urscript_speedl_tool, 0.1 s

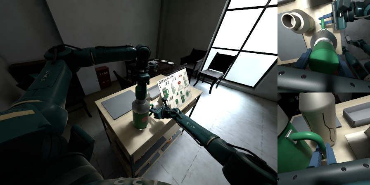R 94 499 488, -56 49 67, 77 1 64, 14. L 14 298 432, 0 100 0, 26 0 -96, 65. Base. Head 33 35. Camera 1446, 0 58 82, 100 0 0

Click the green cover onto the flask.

speedl(in_tool([0.000, 0.000, 0.000, 0.00, 0.00, 0.00]), a=5) # right
rq_move(254) # right
speedl(in_tool([0.000, 0.002, 0.048, 0.00, 0.00, 0.00]), a=5) # left
rq_move(127) # left
set_base([0.000, 0.000, 0.00])
set_head([0.00, 0.00])
